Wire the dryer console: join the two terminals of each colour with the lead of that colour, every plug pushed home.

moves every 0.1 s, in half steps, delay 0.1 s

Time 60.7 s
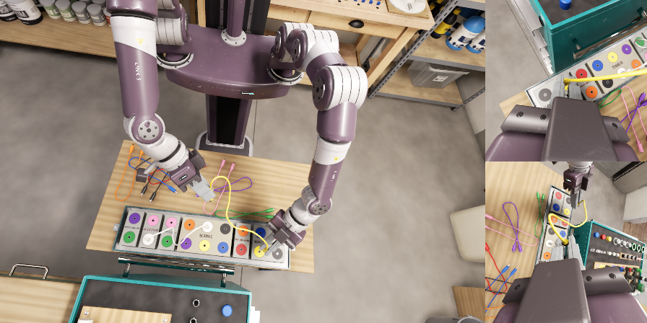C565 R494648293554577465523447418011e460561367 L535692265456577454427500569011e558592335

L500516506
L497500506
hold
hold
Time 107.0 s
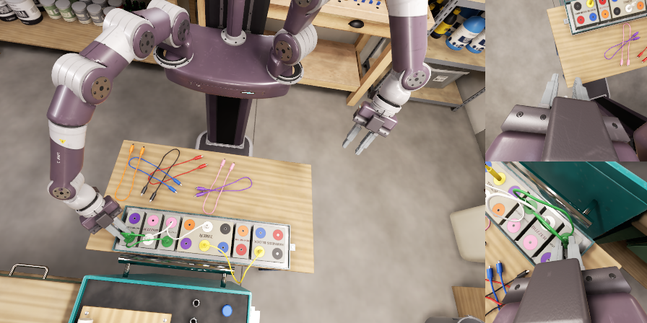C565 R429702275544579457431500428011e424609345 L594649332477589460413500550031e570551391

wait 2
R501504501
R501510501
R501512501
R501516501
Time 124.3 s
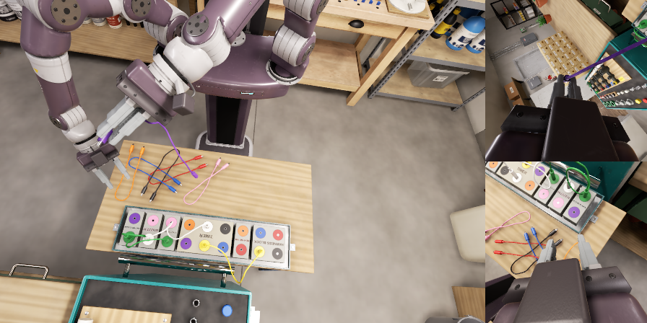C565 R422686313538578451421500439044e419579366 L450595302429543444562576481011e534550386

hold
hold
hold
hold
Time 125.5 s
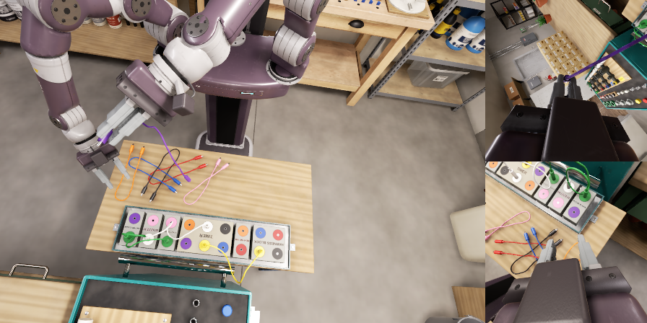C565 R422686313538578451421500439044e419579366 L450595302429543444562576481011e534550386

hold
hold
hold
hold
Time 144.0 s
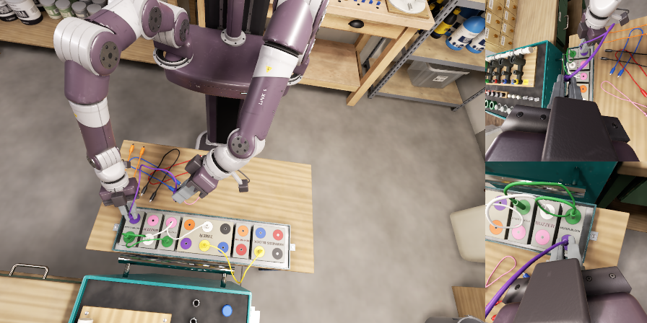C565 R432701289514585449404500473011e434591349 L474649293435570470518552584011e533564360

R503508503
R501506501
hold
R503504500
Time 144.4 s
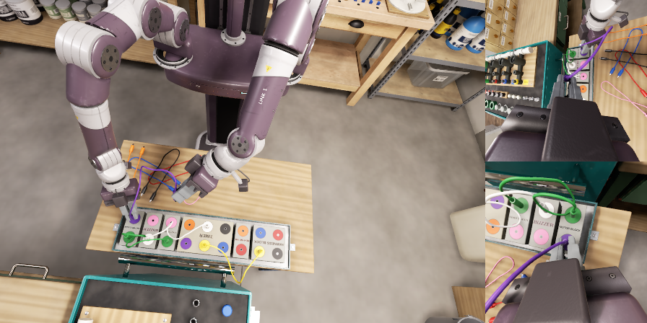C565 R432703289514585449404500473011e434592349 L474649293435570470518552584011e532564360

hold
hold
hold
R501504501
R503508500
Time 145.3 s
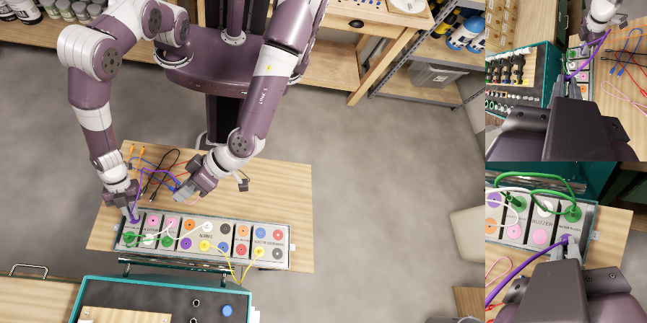C565 R432704289514584448404500473011e434594348 L474649293435570470518552584011e532564360

R503522500
R503526500
R503532500
R503536500
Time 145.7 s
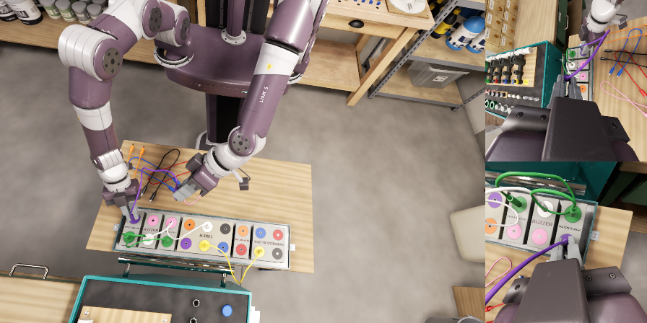C565 R432704289514583447404499473011e433595348 L474649294435570470518552583011e532564360

R500502497503500500500
hold
hold
R501502499
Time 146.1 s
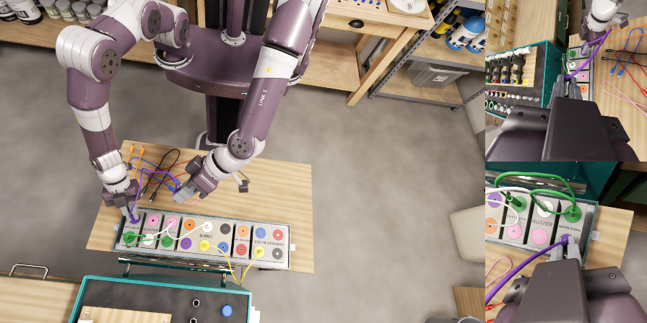C565 R432704289515584448404500473011e433594349 L474649293435570470518552584011e532564360

hold
hold
R503500500503500500500
hold
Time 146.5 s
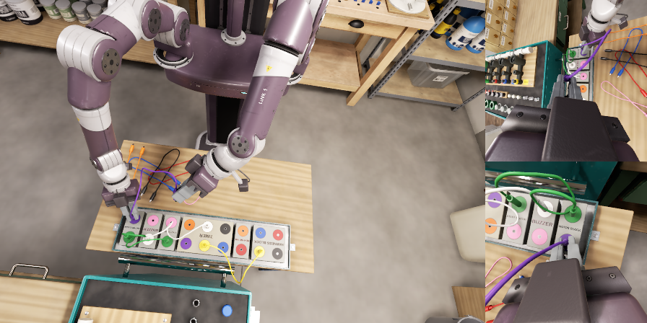C565 R432704289515584448404500473011e434594349 L474649293435570470518552584011e532564360

hold
hold
R503498503
hold
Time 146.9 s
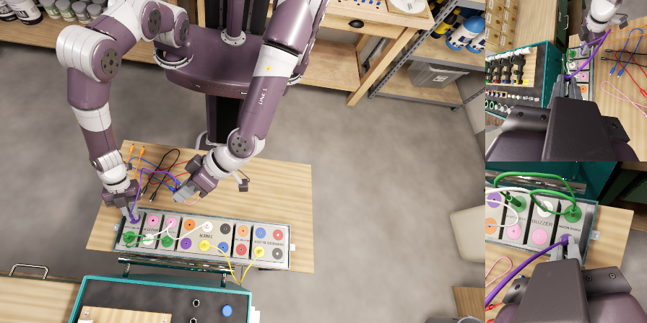C565 R432704289514585449404500473011e434594348 L474649293435570470518552584011e532564360

hold
hold
R503498503500500500519
hold
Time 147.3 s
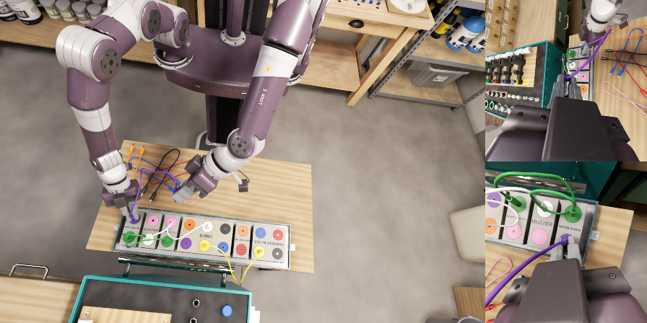C565 R432704289514585449404500473012e434594349 L474649293435570470518552584011e533564360

hold
hold
R500486508
R496458523
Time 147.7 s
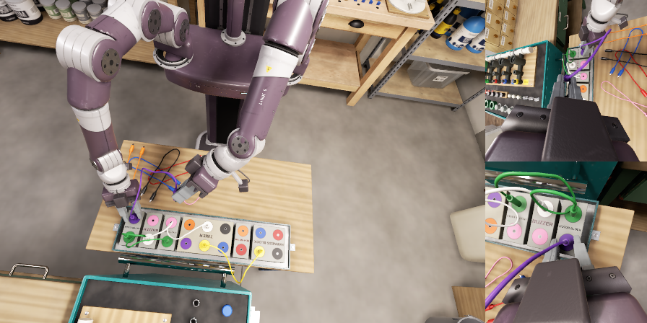C565 R432704290514585449404500473030e434594349 L474649293435570470518552584011e533564360

R491428541
R488402558
R485390572497496494500 L503504492500496500500
R479390580495490486500 L507518463504490499500
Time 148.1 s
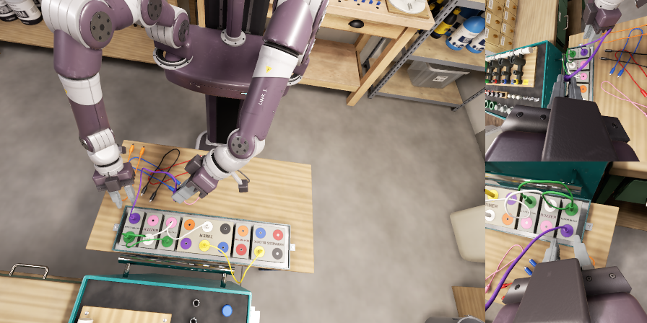C565 R429684301516584448404501472030e433575361 L474650292435570470517552584011e532564359

R473398585494484481500 L509536434510480499500
R464408591498482486500 L510556411520466501500
R453418596503482494500 L510578411530458505500
R443426603510484507500 L511602432539454513500
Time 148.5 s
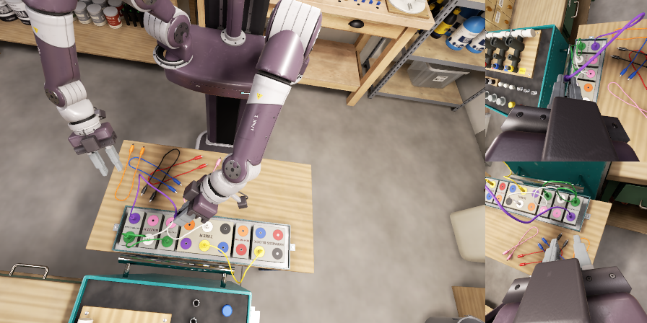C565 R422666318528580447408508463030e428563375 L475659278441574468502541591011e530572351

R435434607512488516500 L511618457545454516500
R431442608514490517500 L511628476548456516500
R433450604514492515500 L509626489541464514500
R445460587511496512500 L504606496522478509500
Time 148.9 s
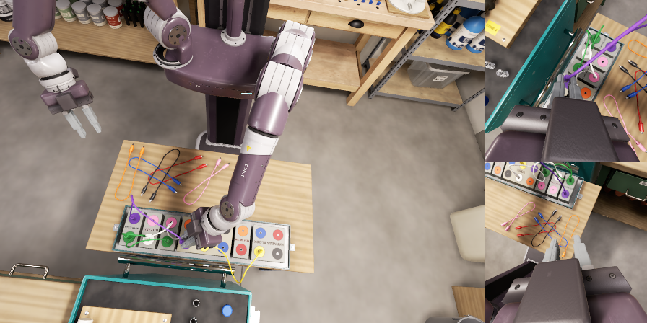C565 R408653340523586455410501456030e430552393 L477686269443579476470507595011e528595337

R459470565 L503576500
R480484535504498502500 L504538502
hold
hold
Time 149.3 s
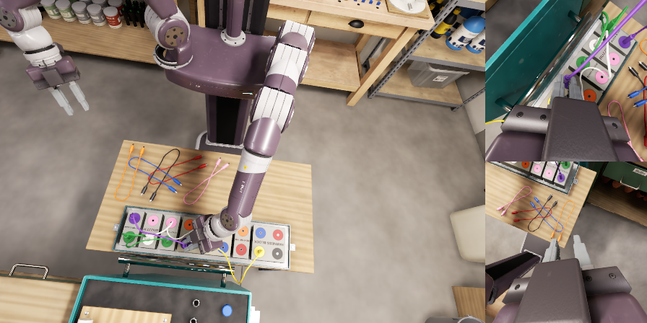C565 R401648351521589459411500454030e432549400 L477699269442579477464500593011e528609333

hold
R503498503
hold
R503496506 L503496503
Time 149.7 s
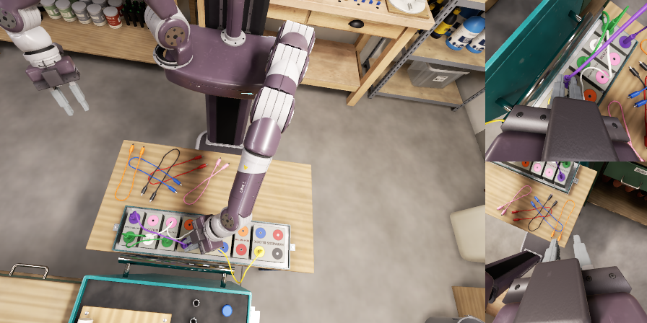C565 R401648351521589460411500454030e432549400 L477699269443579477464500593011e528609333

hold
hold
hold
L500510511
L496522520501500499500
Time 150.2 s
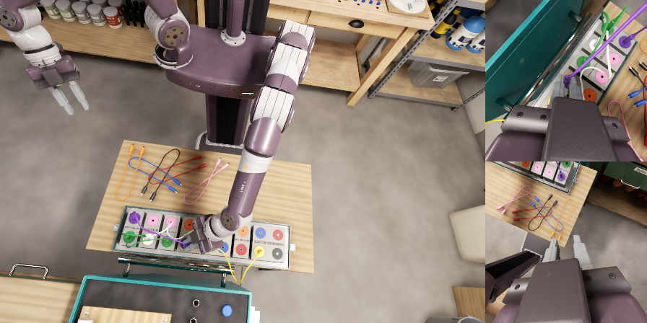C565 R401648351521589460411500454030e432549400 L477699269443579477464500593011e528609333

L495518518
L497506514
L500502508
L501506504501500501500
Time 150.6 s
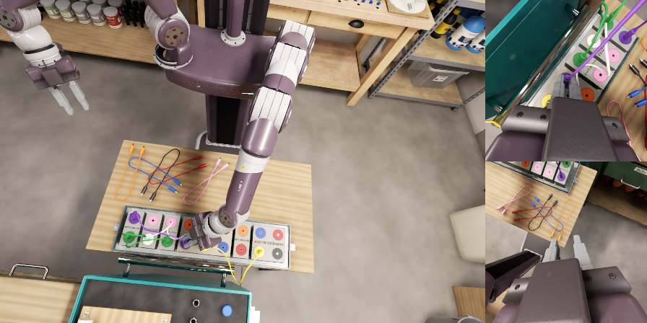C565 R401648351521589460411500454030e432549400 L476703272443579478464500593011e527609333

L503508503
L503508503
L501506501
L501506504
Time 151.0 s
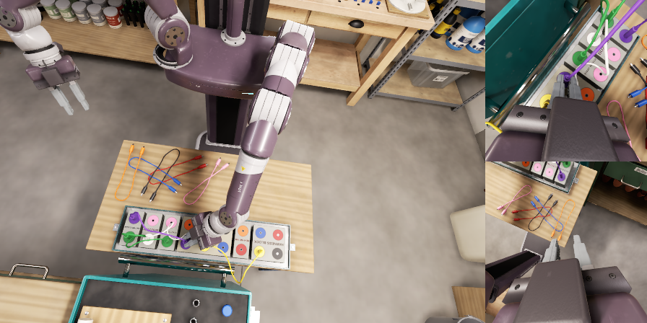C565 R401648351521589460411500454030e432549400 L476704272443579478463499593011e527611333

hold
hold
hold
L501504504
L501508504
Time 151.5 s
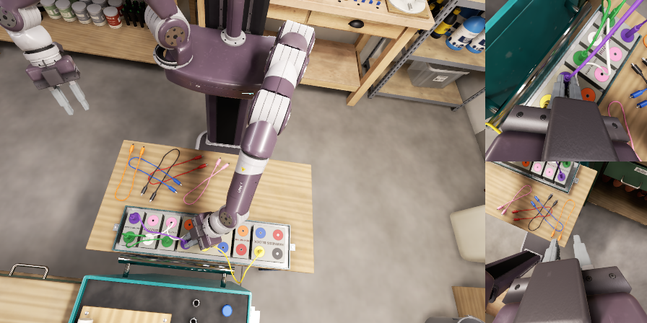C565 R401648351521589460411500454030e432549400 L476705272443579478463500593011e527611333

L501512504
L501514504
L501518504
L501520504
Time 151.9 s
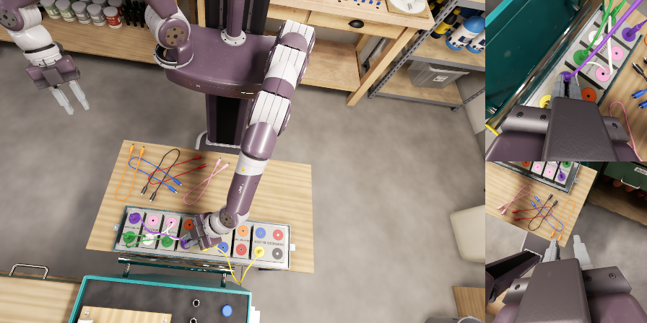C565 R401648351521589460411500454030e432549400 L476706272442579477463500593011e527613333

L503518506
L503524506
L503528506
L503534506
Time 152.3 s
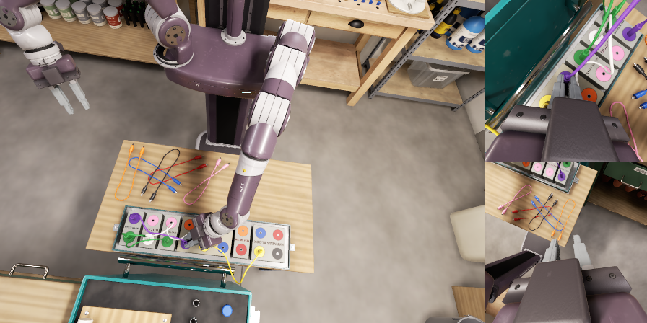C565 R401648352521589459411500454030e432549400 L476707272441578477464500593011e527614333

L503538506
L500502497500500500500
hold
hold
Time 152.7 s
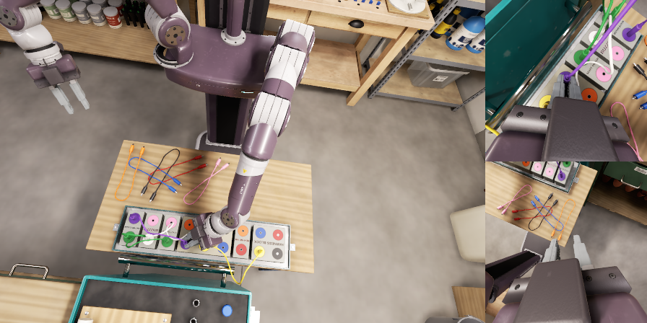C565 R401648351521589460411500454030e432549400 L476707272441577477464500593011e527614333

hold
hold
hold
L501500499
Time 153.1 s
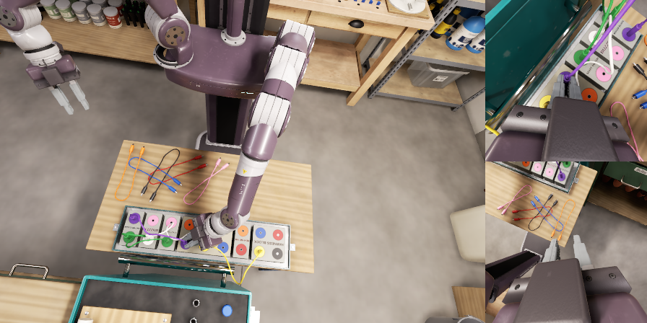C565 R401648351521589460411500454030e432549400 L476707272441578477464500593011e527614333

hold
L501498499
hold
hold
L501498501500500500500
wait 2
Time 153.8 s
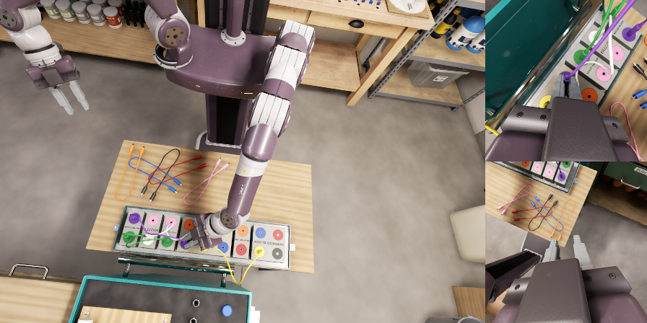C565 R401648351521589460411500454030e432549400 L476707272441578478464500593011e527614333

hold
L501498501500500500519
hold
hold
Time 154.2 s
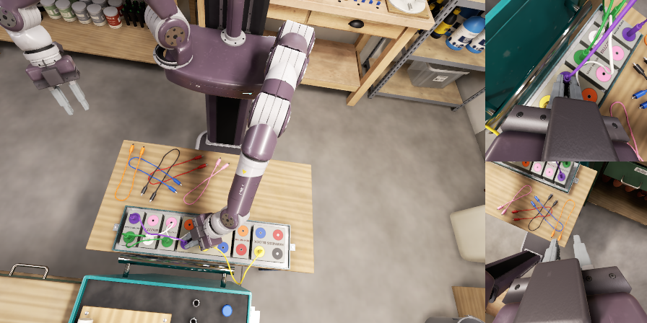C565 R401648351521589460411500454030e432549400 L476707272441578478464499593028e527614333

hold
R513504499497496500496 L508486503
R538516494493490501500 L521458505
R560524491487478501500 L529424508
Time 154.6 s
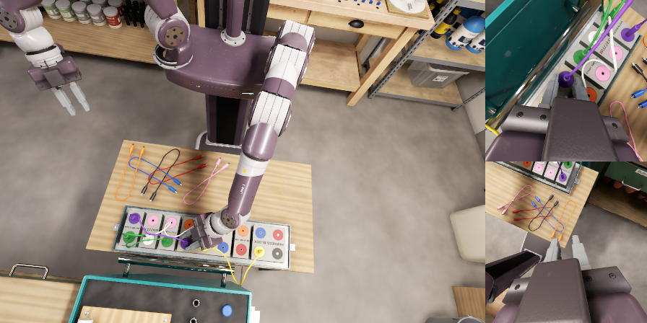C565 R403649351522588459412499452026e432549400 L477705272441578478464500593030e527612333

R568526491476460498500 L532394511500498500500
R567526490466446493500 L534376513501496499500
R561524489459440489500 L535372514504490499500
R558524489454438483500 L547378519509480497500
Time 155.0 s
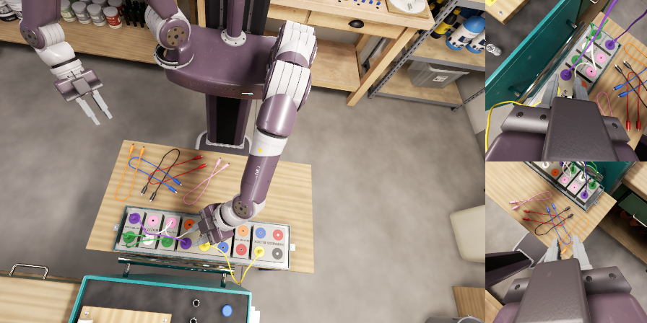C565 R417655348538579453432490428026e429552397 L484682274442578476461500592030e532593337

R558522489447440478500 L572398531511474498500
R561522489441444475500 L595420543513472496500
R560522491437448474500 L613446551514474495500
R557520491433454475500 L621466557513478493500
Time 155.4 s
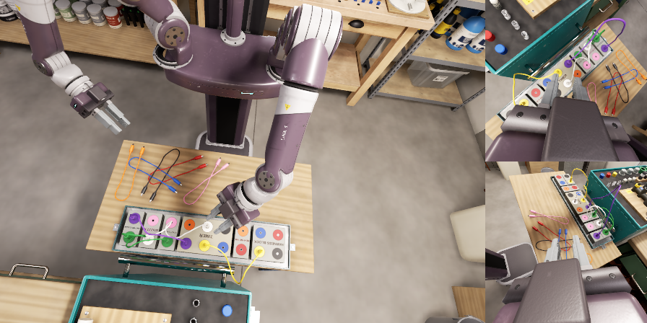C565 R429661345570552451465466413026e413565389 L500661280449581471444494583030e539572348

R555520492429460476500 L625478561512482492500
R553520492427464478500 L624486565510488490500
R551520493427466480500 L624488568510494488500
R550520495426468485500 L624486568509500486500
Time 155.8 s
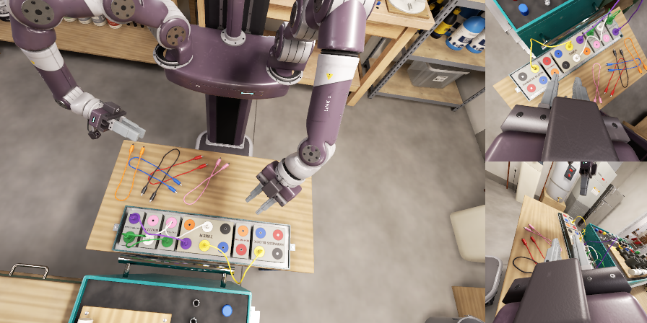C565 R440665342590514459481428433026e401588377 L526657292457585471434492575030e551561359

R550520495424470489500 L622486572506502486500
R548520496425468490500 L619486575505502487500
R545520496425466493500 L618484576500498489500
R545520496425466496500 L616484578499492490500
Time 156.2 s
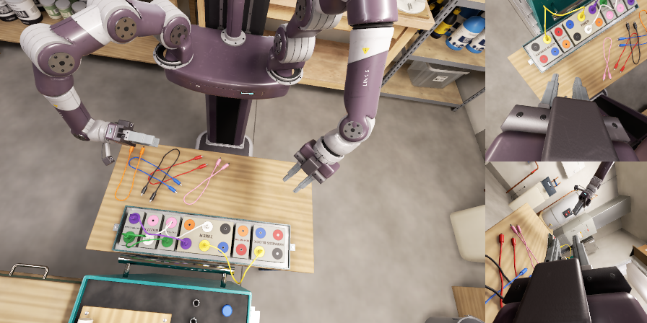C565 R451670341598490484486404478026e403608364 L552653307464589473434496575030e560554370

R548520496427464497500 L612484579499484493500
R548522496429462498500 L613484578497478497500
R545522496431460499500 L615484576497474500500
R545524496431458499500 L609486570500476500500
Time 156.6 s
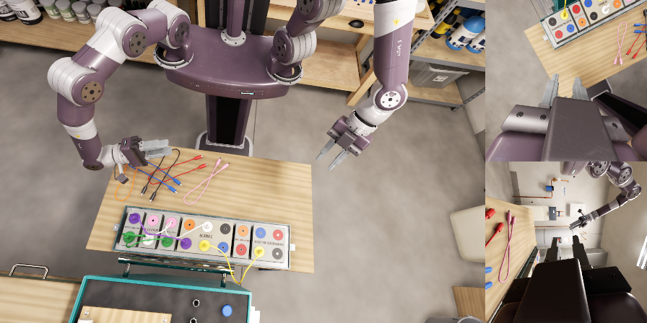C565 R461675339597488519483405527026e415618351 L576649322471589466425501566030e566549383

R548524496432454500500 L593488558500486500500
R548524493436450499500 L566492542501494499500
R548526493438448495500 L535496522
R547528495441446492500
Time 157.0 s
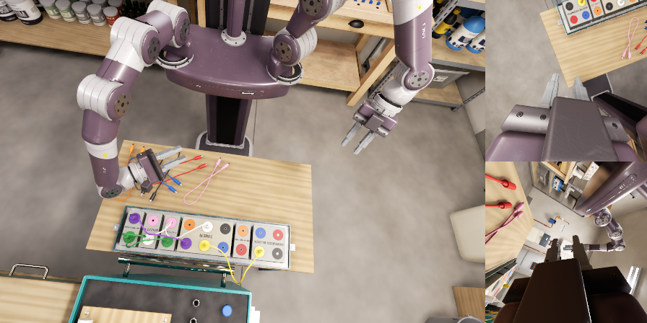C565 R472680338583507555465429561026e431620342 L593647332473589463419501559030e571549389

R545528496442444488500
R545528496444442484500
R545530496446442480500
R547536495446444477500
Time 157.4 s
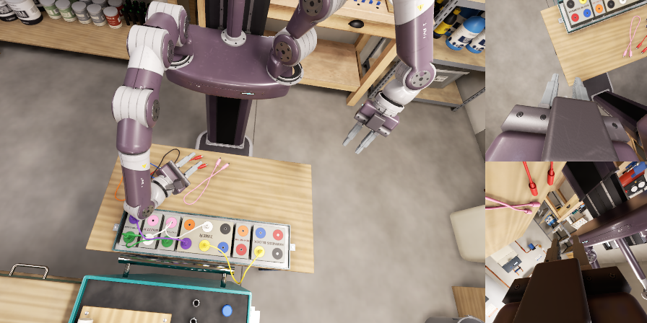C565 R482687336555529578432462563026e450620338 L594647333474589463419501559030e571549390

R550546495447446473500
R547558497454454474500
R532568503470470482500
R515562505485486490500
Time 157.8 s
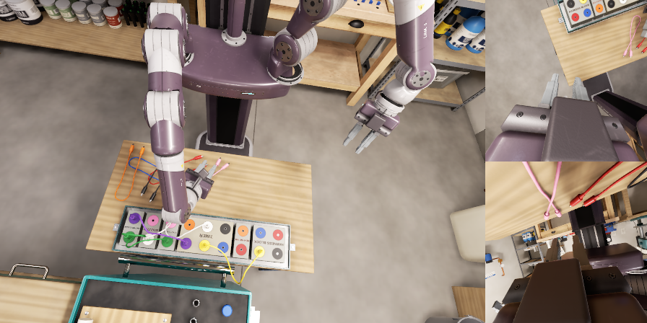C565 R493698335532551580408496540026e466621338 L594647333474589463419500559030e571549390

R503534506493496496500
hold
R499498501
hold
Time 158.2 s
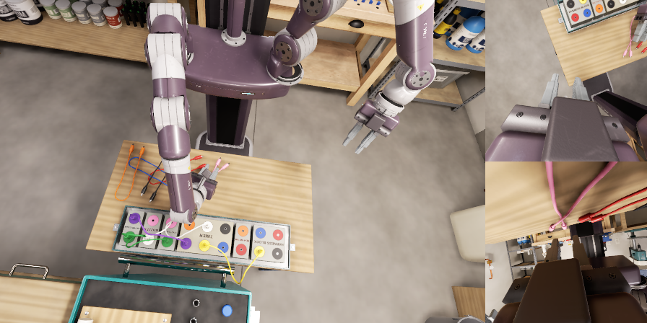C565 R494705335531553579407500536026e469626338 L594647333474589463419501559030e571549390

hold
hold
hold
R494498503 L496498501
R493498501 L494500503
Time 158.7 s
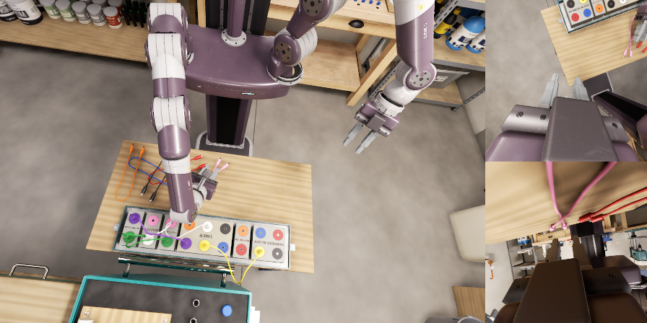C565 R494705335531553579407500536026e469626338 L594647333474589463419500559030e571549390

R496500501
hold
hold
R501500507
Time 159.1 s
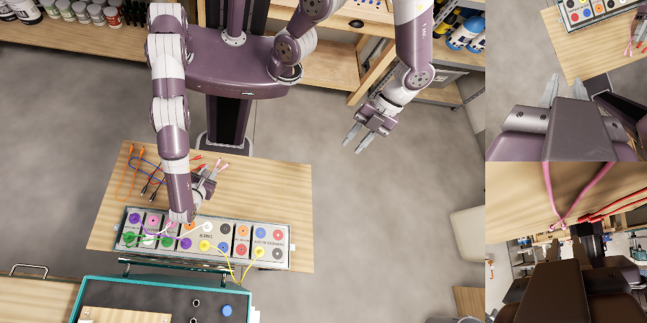C565 R493705335531553579407500536026e468627338 L593648333474589463419500559030e571549390

R512510530501504499500
R524520555504506499500
R525526553506508497500
R518528540506508497500
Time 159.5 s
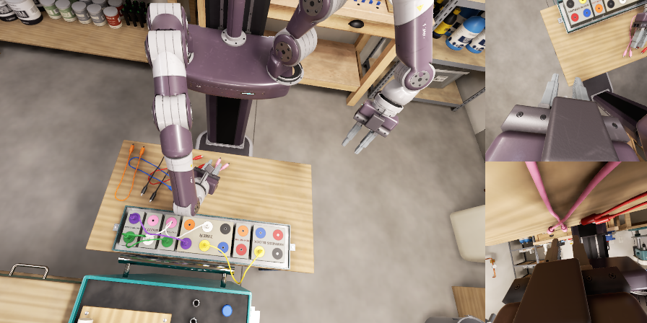C565 R497708342533551579408500539026e470625339 L593648333474589463419500559030e571549390

R510530526
R504528516
R501520507
R504514502497502500475 L500498500
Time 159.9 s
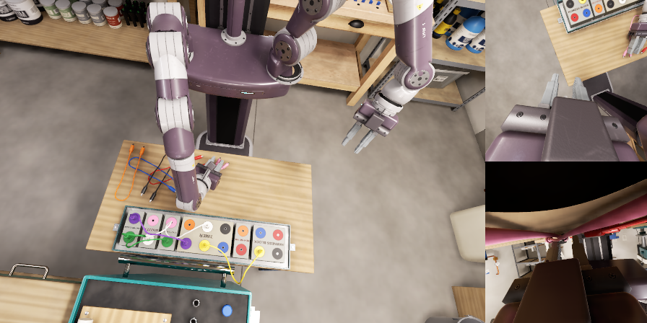C565 R499714347536549579409500541026e471629340 L593647333474589463419501559030e571549389

hold
R503504500499500501500
hold
hold
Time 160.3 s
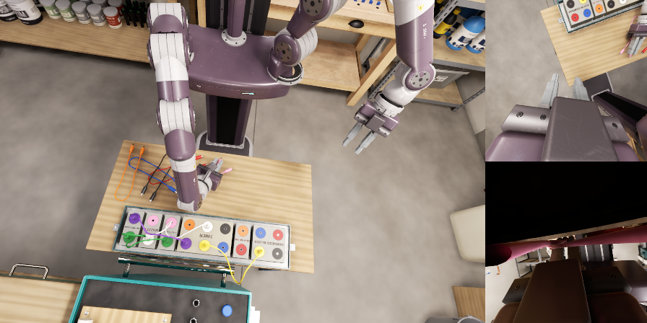C565 R500714347536549579409500542011e471631340 L594647332474589463419500559030e571549390

hold
hold
R497466503 L499498501500500500514
R497426500500500500500
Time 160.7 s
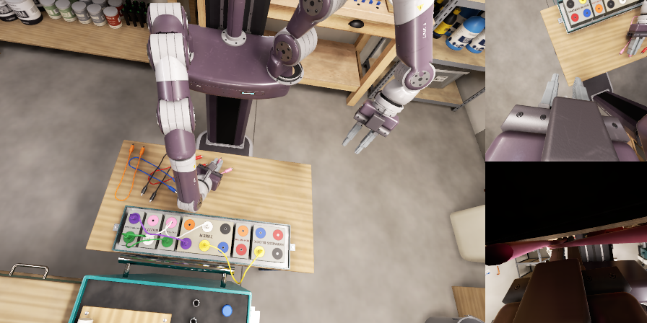C565 R500714347536549579409500542011e471631340 L593647333474589463419500559030e571549390

R497390494500502500500
R496374490504510502500e487392504 Le501500501
R495372480511532506500e467394506 Le499500501
R494376467517554512500 L492500500
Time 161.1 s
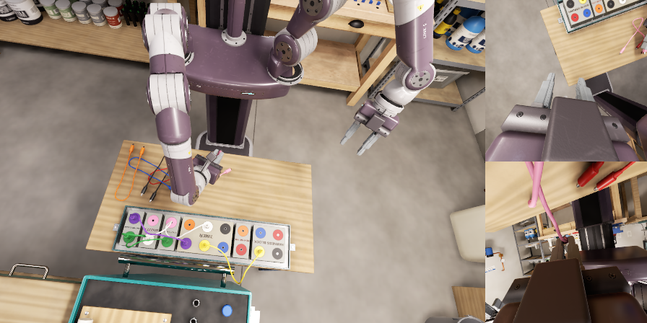C565 R500691345541549577412498548011e470611340 L594647333474589463419500559044e571549390

R493382457522568512500 L466512490499502501500
R495386453525574512500 L436526478497506506500
R495384447531576512500 L406540467492514512500
R494382443535574511500 L388548459489520518500
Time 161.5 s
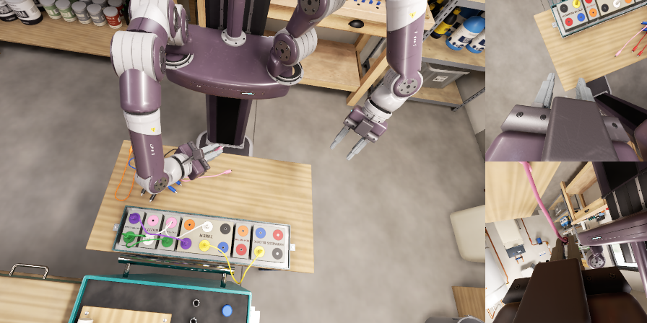C565 R499666336571543555448480583011e458590345 L584652329470588463421499562044e570549388

R492380439539572510500 L381552458488520519500
R491378437544570509500 L381552458489516518500
R491378437542568507500 L383550459491508511500
R489378439542570507500 L381550458491504505500e463534434
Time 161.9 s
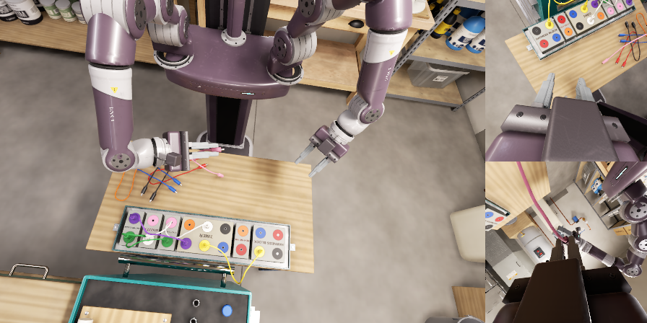C565 R497641322590537524497451587011e451574356 L559663320454581463430494571044e570556375

R491380443539570507500 L383550459491502503500e454538436
R492384445535572505500 L384550461493502501500e441542440
R492386447534572504500 L384552461493504498500
R492388453530568502500 L388552462492504497500
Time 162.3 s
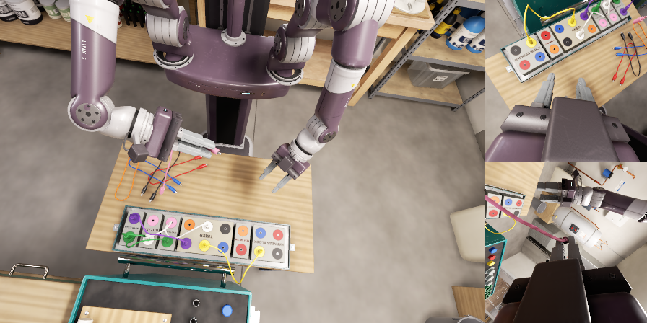C565 R495616309591540486540430560011e451558373 L534675311453579460432496573044e560564362

R493400463518550502500 L406550467
R495420477510528502500 L433544478497502500500
R498454489 L464526487
R500484497501502499500 L489508497
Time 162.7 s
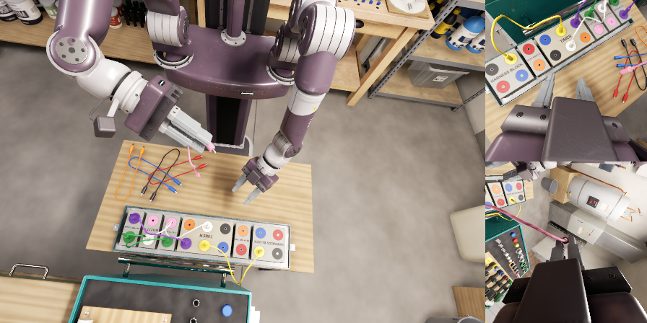C565 R493596302582544464555424535011e454549388 L516686305453578459433499575044e547574353

L499500501
hold
hold
hold
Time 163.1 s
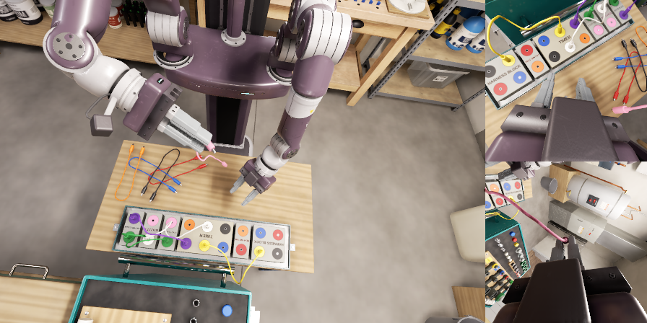C565 R493596302583543464555424534011e454549388 L515686304453578459433500575044e545575352

L501498501
R503500503 L503498500
hold
hold
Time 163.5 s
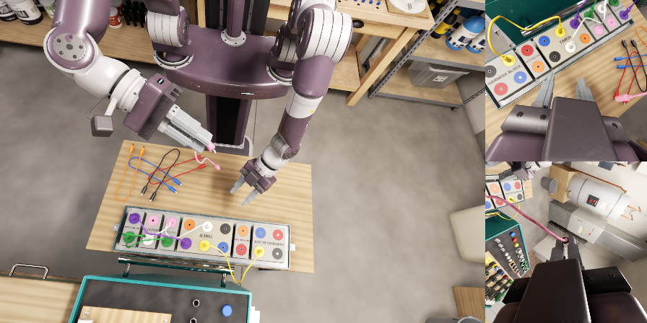C565 R494596302583543464555424535011e454549388 L515686304453578459433500575044e546575352

hold
hold
hold
hold
